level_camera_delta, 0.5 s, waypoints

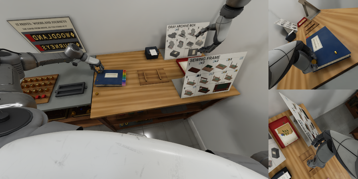R 369 276 489, -27 76 59, 46 64 -62, 60, tips 12 13 134, 25 88 135, 7 89 136, -11 89 131. L -311 580 556, 0 100 1, -99 0 -15, 15, tips 16 -35 134, 26 -65 135, 6 -67 135, -11 -44 69. Base. Head 9 57. Camera 1512, 0 84 54, 100 0 0

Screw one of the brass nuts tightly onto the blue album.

R500501501500500500499t500500500i500500500m500500500r500500500 L500501502499618502486t500494499i499503500m500503499r500499494 B500500500
